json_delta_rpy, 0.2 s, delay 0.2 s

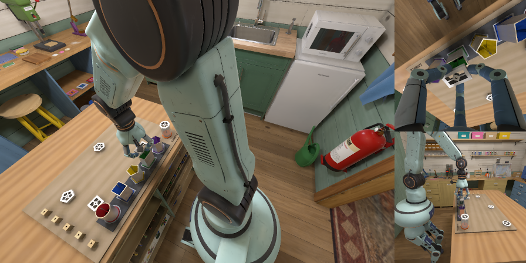R 346 -66 141, 0 0 -100, 87 49 0, 35, tips 0 -27 146, 21 12 146, -23 12 146. Base. Camera 2 141 669, 24 -57 -78, -92 -39 0

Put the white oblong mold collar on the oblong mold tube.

{"arm": {"position": {"x": -0.1, "y": 1.4, "z": -3.0}, "rotation": {"roll": -0.2, "pitch": 0.4, "yaw": 0.7}, "grip": 0.14}}
